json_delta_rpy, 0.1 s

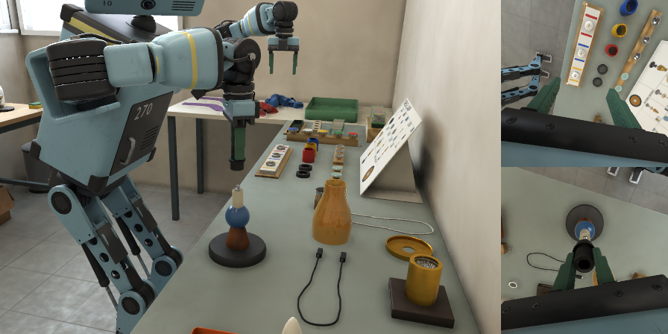R 462 -277 257, 0 1 -100, -49 87 1, 27. L 426 431 361, 1 0 -100, 100 8 1, 74. Base. Camera 709 -1115 529, -24 91 -33, 97 26 2

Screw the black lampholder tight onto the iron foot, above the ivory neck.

{"right": {"position": {"x": 0.4, "y": 1.2, "z": -10.1}, "grip": 0.00}}
